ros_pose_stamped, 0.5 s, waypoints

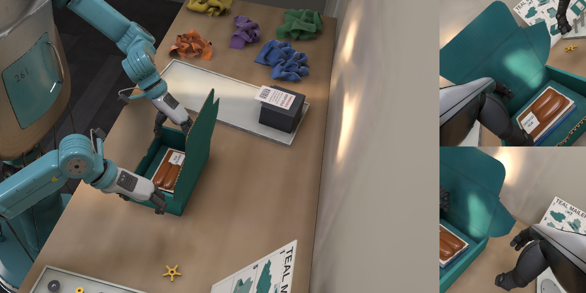R 527 -211 1003, -1 26 -97, 100 3 0, 66, tips 15 7 124, 21 87 126, 4 87 125. L 512 29 976, 2 -6 -100, -100 8 -3, 84, tips 15 3 125, 21 -96 125, 4 -96 125. Base. Camera 838 -804 1883, -16 68 -72, 95 30 7
right_pose: {position: {x: 0.5274, y: -0.2108, z: 1.0035}, orientation: {x: -0.690, y: -0.712, z: -0.089, w: 0.093}}
right_gripper: {position: 0.0657}
right_thumb: {thumb_x: 0.0152, thumb_y: 0.0067, thumb_z: 0.1244}
right_index: {index_x: 0.0213, index_y: 0.0873, index_z: 0.1256}
right_middle: {middle_x: 0.0038, middle_y: 0.0874, middle_z: 0.1253}
left_pose: {position: {x: 0.5117, y: 0.0295, z: 0.9759}, orientation: {x: 0.676, y: -0.736, z: 0.030, w: 0.011}}
left_gripper: {position: 0.0842}
left_thumb: {thumb_x: 0.0150, thumb_y: 0.0031, thumb_z: 0.1246}
left_index: {index_x: 0.0211, index_y: -0.0960, index_z: 0.1252}
left_middle: {middle_x: 0.0037, middle_y: -0.0963, middle_z: 0.1252}
base: {forward: 0.0000, left: 0.0000, turn_left: 0.000}

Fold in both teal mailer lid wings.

right_pose: {position: {x: 0.5674, y: -0.1893, z: 0.9987}, orientation: {x: -0.703, y: -0.700, z: -0.091, w: 0.092}}
right_gripper: {position: 0.0663}
right_thumb: {thumb_x: 0.0152, thumb_y: 0.0064, thumb_z: 0.1244}
right_index: {index_x: 0.0213, index_y: 0.0878, index_z: 0.1255}
right_middle: {middle_x: 0.0038, middle_y: 0.0879, middle_z: 0.1253}
left_pose: {position: {x: 0.5187, y: 0.1104, z: 0.9563}, orientation: {x: 0.625, y: -0.777, z: 0.073, w: -0.027}}
left_gripper: {position: 0.0840}
left_thumb: {thumb_x: 0.0151, thumb_y: 0.0030, thumb_z: 0.1246}
left_index: {index_x: 0.0211, index_y: -0.0962, index_z: 0.1252}
left_middle: {middle_x: 0.0037, middle_y: -0.0965, middle_z: 0.1252}
